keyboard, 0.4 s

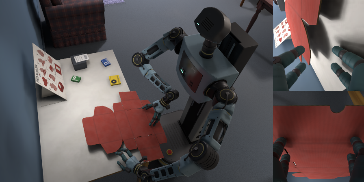R 142 1191 733, -58 79 -21, 33 0 -94, 112, tips 19 -66 131, 19 66 131, -19 66 131, -19 -66 131. L -27 1154 442, -65 45 61, 16 87 -47, 49, tips 19 33 131, 19 -33 131, -19 -33 131, -19 33 131. Base. Camera 1839, 4 79 62, 100 -5 0

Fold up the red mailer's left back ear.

L> r3 w5 i1 e2 j2
